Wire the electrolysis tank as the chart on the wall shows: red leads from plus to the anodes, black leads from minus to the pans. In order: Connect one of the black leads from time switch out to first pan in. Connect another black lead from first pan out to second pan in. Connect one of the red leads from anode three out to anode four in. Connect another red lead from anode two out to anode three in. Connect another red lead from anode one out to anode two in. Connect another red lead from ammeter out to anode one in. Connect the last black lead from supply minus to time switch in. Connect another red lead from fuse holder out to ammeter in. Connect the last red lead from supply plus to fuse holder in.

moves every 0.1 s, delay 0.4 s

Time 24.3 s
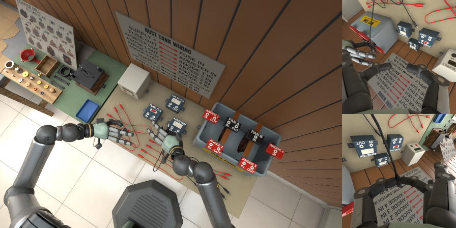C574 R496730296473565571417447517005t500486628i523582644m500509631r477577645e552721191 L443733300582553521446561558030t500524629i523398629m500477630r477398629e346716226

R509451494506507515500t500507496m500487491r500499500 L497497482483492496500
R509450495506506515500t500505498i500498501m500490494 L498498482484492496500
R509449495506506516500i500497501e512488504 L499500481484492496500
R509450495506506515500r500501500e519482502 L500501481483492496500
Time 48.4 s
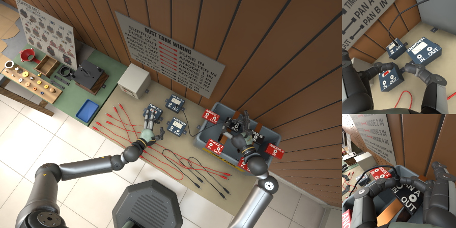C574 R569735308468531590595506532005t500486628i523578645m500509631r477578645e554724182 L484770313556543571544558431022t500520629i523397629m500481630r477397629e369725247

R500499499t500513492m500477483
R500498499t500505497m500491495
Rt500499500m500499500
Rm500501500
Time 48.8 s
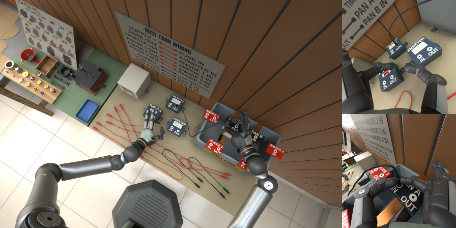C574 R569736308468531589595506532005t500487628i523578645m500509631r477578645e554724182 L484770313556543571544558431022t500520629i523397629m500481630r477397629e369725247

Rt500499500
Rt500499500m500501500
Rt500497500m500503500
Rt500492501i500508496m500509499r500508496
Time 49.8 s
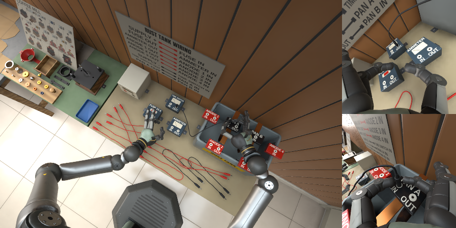C574 R569736308468532589594506532022t500478629i523587640m500518631r477586641e554724182 L484770313556543571544558431022t500520629i523397629m500481630r477397629e369725247

Ri500502498
hold
hold
R501498493i500502498 L500496499502502503500
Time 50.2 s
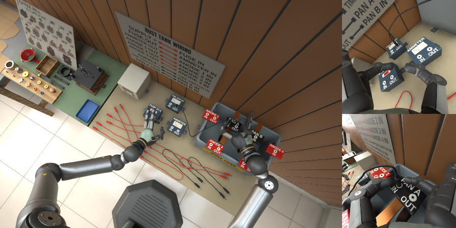C574 R569736308468532589594506532023t500479629i523601630m500519630r477599632e554724182 L484770313556543571544558431022t500520629i523397629m500481630r477397629e369725247

R503496487i500502498 L499491499503505507500
R506492482 L499487499504508511500
R506486478 L499484500505510514500
R504474473i500502498 L499482500505511516500
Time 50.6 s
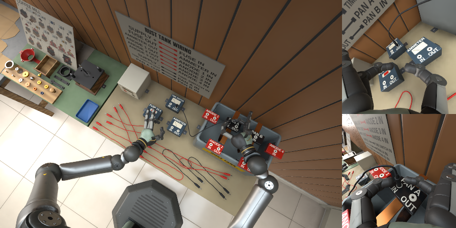C574 R569735308467532589594506532022t500479629i523598633m500519631r477603629e554724181 L484770313556543571543558431022t500520629i523397629m500481630r477397629e369724247

R499463470499499500500 L500482499505510515500
R495459466499498499500e515497480 L500485500504509512500
R489464464e522494470 L499489499503508509500
R484470462499498499500e522493462 L499490499503506507500
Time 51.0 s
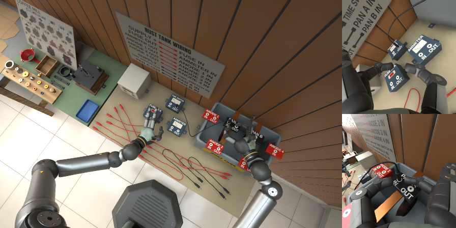C574 R572731300468532589595506532022t500479629i523597634m500519631r477603629e556726175 L484764313556548567523568431022t500520629i523397629m500481630r477397629e366719253

R479477459499497500500e516494461 L500489499503506507500
R476487457499497500500e504502463 L500487499503509510500
R476498456i500504497e499504458 L500485500504511512500
R475511457500498499500e496504451 L499482501505513513500
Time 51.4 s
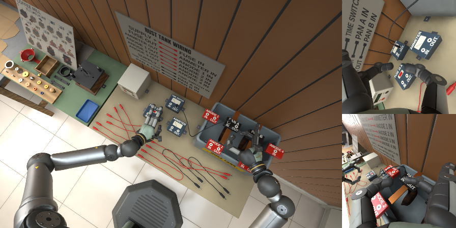C574 R569715286468533589594505533022t500479629i523596635m500519631r477603629e563724162 L484759313556554563502575433022t500520629i523397629m500481630r477397629e364714258

R477520461500497499500 L499483500505513513500e505484518
R483522471i500504496 L499485500504511511500
R489518482i500504496 L500489500502508508500
R494510491 L500491500502507507500
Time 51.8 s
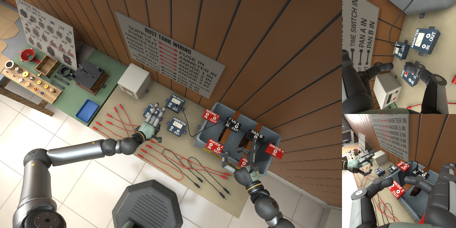C574 R560712268466535587594505534022t500479629i523597634m500519631r477603629e564725143 L485753313555559559482577439022t500520629i523397629m500481630r477397629e364708263

R498503497 L500491500502508507500
L500487500503510509500
L500483500504512511500
L500482500504514511500
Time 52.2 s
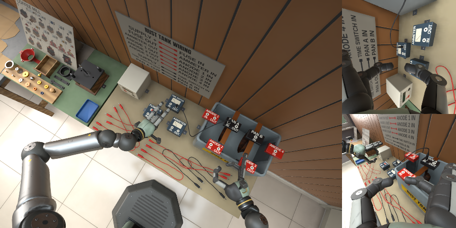C574 R553720257464535586593504537022t500479629i523599633m500519631r477603629e558728132 L485748313554564554462576448022t500520629i523397629m500481630r477397629e366704268

L499483500504514511500
L499486500503512509500
L500490499502509507500
L500494499
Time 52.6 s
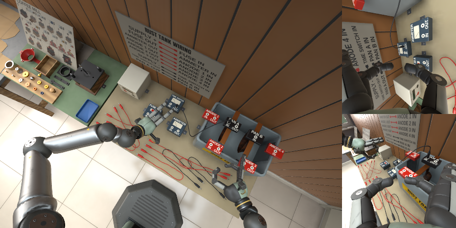C574 R553720257464535586593504537022t500479629i523599633m500519631r477603629e558728132 L485742313553569549444572460022t500520629i523397629m500481630r477397629e370700273

hold
L499499499500500500500
hold
hold
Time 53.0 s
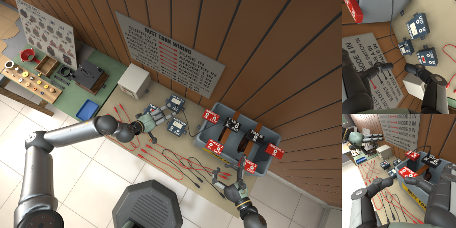C574 R553720256464535586593504537022t500479629i523599633m500519631r477603629e558728132 L485737313552574543430566473022t500520629i523397629m500481630r477397629e373696277

Re512489492
R499500499499500500500e521479484
Re525474482 L500499499
Re523473483
R499500498e522473485
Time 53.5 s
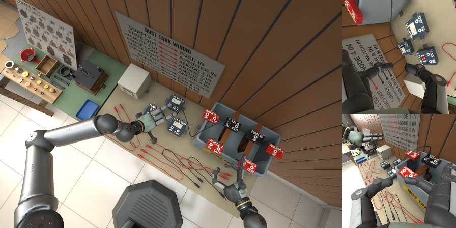C574 R553720257464535586593504537022t500479629i523599633m500519631r477603629e560727131 L485737313552574543430566473022t500520629i523397629m500481630r477397629e373696277

Re521472487
Re520472489
Re519471492
Re516475495
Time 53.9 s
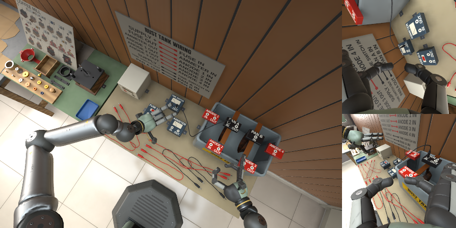C574 R553720257464536586593504537022t500479629i523599633m500519631r477603629e570715123 L485737313552574543430566473022t500520629i523397629m500481630r477397629e373696277

R499499498
hold
hold
hold
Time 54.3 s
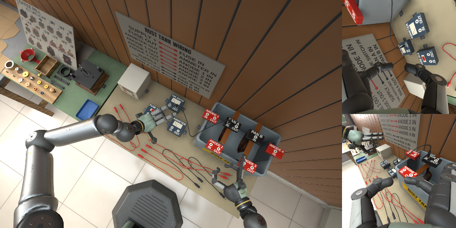C574 R553721257464536586593504537022t500479629i523599633m500519631r477603629e578703119 L485737313552574543430566473022t500520629i523397629m500481630r477397629e373696277

B500498500
B500489500
B500474501
B501460502
B501449501
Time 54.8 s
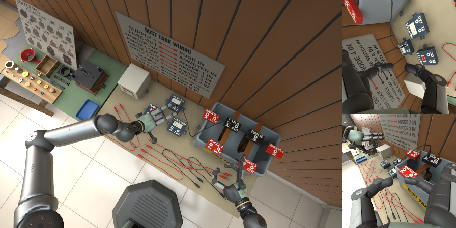C574 R553720256464536586593504537022t500479629i523599633m500519631r477603629e579702119 L485737313552574543430566473022t500520629i523397629m500481630r477397629e373696277

B500443501
B500441502
B501446502
B501453501
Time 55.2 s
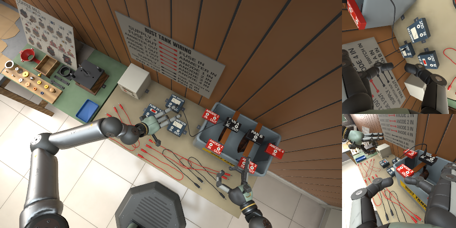C574 R563720251464536586593504537022t500479629i523599633m500519631r477603629e592702111 L494737307552574543430566472022t500520629i523397629m500481630r477397629e387696269

R496499502 B500464501
B500478501
hold
hold
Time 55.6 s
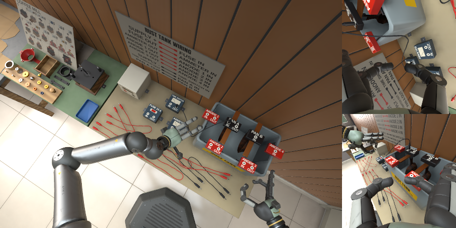C574 R585721238464536586593504537022t500479629i523599633m500519631r477603629e613702100 L517737294551574544430565472022t500520629i523397629m500481630r477397629e406696257

hold
hold
hold
hold
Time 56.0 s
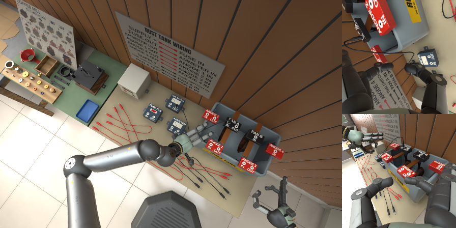C574 R592721235464536586593504538022t500479629i523599633m500519631r477603629e618702098 L523737291551574544430565472022t500520629i523397629m500481630r477397629e411696254

hold
hold
hold
R494508497 L498502493501502501500
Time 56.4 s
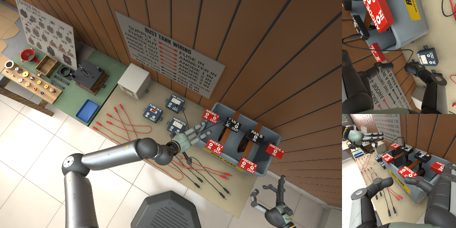C574 R591721235464536586593504538022t500479629i523599633m500519631r477603629e618702098 L522737291552574544430566472022t500520629i523397629m500481630r477397629e411696254

R490519493 L498505486501505503500
R485531489 L498506483502509506500
R481540486 L497506485504513509500
R480544486 L498506486504516510500
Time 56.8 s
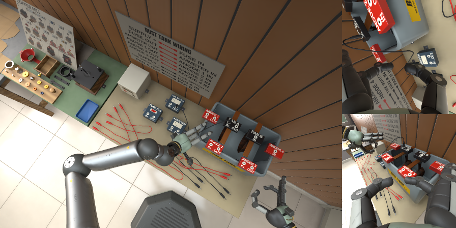C574 R591721235464536586593504537022t500479629i523599633m500519631r477603629e618703097 L522737291551574544430566472022t500520629i523397629m500481630r477397629e411696254

R479545486 L498506485504516509500
R480543487 L499507485503516509500
R480542486 L499507486503516509500
R484534489 L499507486504516509500
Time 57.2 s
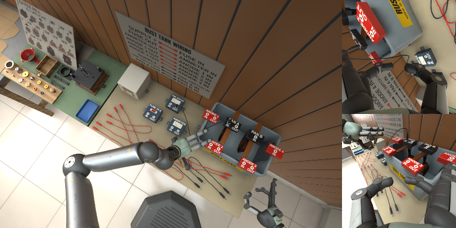C574 R584736231463536586592504538022t500479629i523599633m500519631r477603629e611708092 L522740284550577539420559487022t500520629i523397629m500481630r477397629e412696255

R488525492 L499507485504517508500
R494512495 L499507485503517508500
L500507485503517508500e506494506
L500507486503517507500e505489508
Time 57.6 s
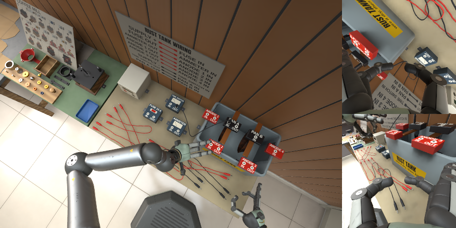C574 R576755225463536586592504538022t500479629i523599633m500519631r477603629e603715088 L521744278548582532412547510022t500520629i523397629m500481630r477397629e414696256

L500507487502517506500e505492506
R499499499 L500508487502517506500e506495505
L500508486502517506500e507492506
L500508486503517506500e508493506
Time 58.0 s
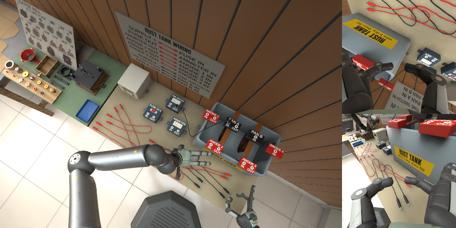C574 R574759223463536586592504538022t500479629i523599633m500519631r477603629e601716088 L522747272545586524413536535022t500520629i523397629m500481630r477397629e417693258

L500508487503518505500
L501509486502518505500
L501509487501518505500e510497504
L501509487501518505500e510492506
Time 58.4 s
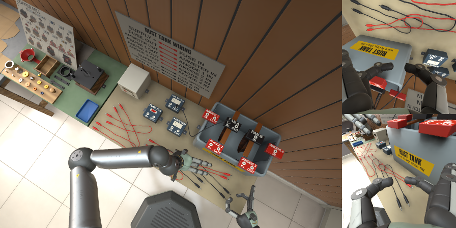C574 R574759223463536586592504538022t500479629i523599633m500519631r477603629e601716087 L522751266542589516422526557022t500520629i523397629m500481630r477397629e419690261

L501508488502517504500e509495505
L502509487502518503500e509500503
L503509487501519503500
L503509487501518503500
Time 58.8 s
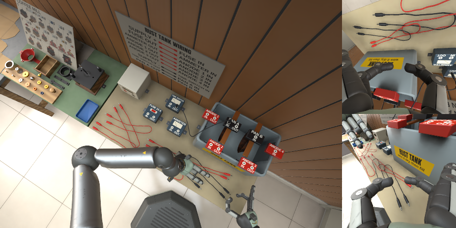C574 R574759223463537585592504538022t500479629i523599633m500519631r477603629e601715088 L522755260539592508439519577022t500520629i523397629m500481630r477397629e423689262

L502510488501518503500
L503510488501519502500
L503510488501519502500
L503511488500519501500
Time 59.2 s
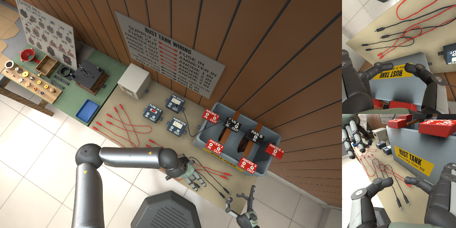C574 R574759223463536586592504538022t500479629i523599633m500519631r477603629e601716087 L524759255535594500462514591022t500520629i523397629m500481630r477397629e427689263

L504511489500518501500
L504511489500518501500
L504511489500519501500
L504511490500519500500
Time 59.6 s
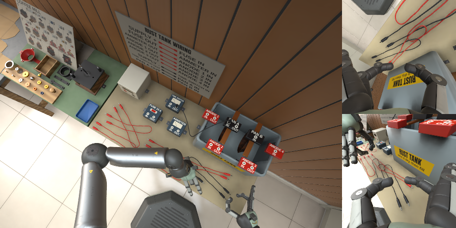C574 R574759223463537586592504538022t500479629i523599633m500519631r477603629e601716087 L525764250531595492488512599022t500520629i523397629m500481630r477397629e431691264

L505511491500518499500
L505512491499518499500
L506512492499518499500
L506512492499519499500
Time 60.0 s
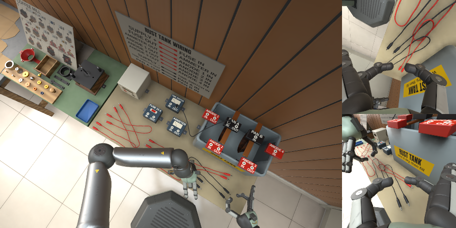C574 R574759223463537586592504538022t500479629i523599633m500519631r477603629e601716087 L527769245527595484516512598022t500520629i523397629m500481630r477397629e437693264

L506512493499519499500
L507512493498519498500
L507513494498519497500
L507513496498518497500
